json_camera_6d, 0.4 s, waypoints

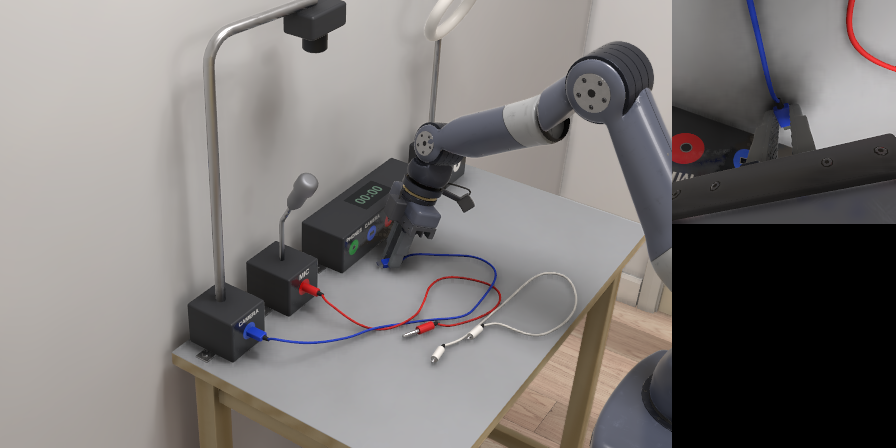R 99 57 1717, -33 85 41, 34 52 -79, 16. Base. Camera 996, 2 -84 -54
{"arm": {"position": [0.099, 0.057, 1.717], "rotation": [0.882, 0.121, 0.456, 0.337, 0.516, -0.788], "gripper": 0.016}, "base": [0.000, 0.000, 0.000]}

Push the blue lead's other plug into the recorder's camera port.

{"arm": {"position": [0.101, 0.043, 1.707], "rotation": [0.899, 0.144, 0.413, 0.286, 0.522, -0.804], "gripper": 0.000}, "base": [0.000, 0.000, 0.000]}
